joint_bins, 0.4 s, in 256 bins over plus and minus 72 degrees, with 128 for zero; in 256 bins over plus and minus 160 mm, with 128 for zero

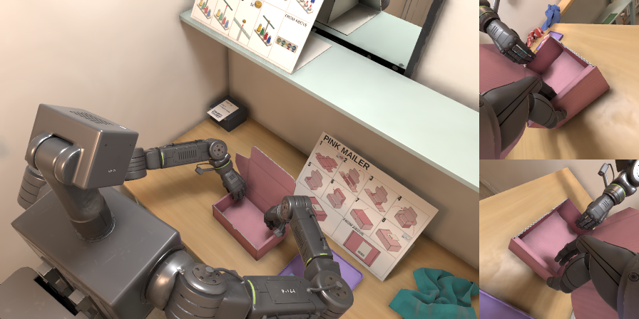R joints 49 41 -73 89 73 -57 -39, 493 -153 941, 2 -23 -97, 21 95 -22, 31, tips 12 16 104, 17 60 105, 4 59 105, -11 59 102, -23 59 92. L joints 49 14 -61 47 86 -66 -88, 542 56 898, 7 2 -100, 23 97 4, 4, tips 12 -32 102, 15 -48 103, 4 -48 103, -10 -49 102, -23 -49 92. Torso joints 903. Base. Camera -95 -419 2052, 53 37 -77, 57 -82 0

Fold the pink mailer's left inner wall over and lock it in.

128 128 128 129 128 127 128 115 128 130 129 128 129 128 128 129 128 128 130 128 128 130 127 128 128 128 128 128 128 128 2 128 128 128 128 128 128 128 129 127 128 128 128 128 128 128 128 128 128 128
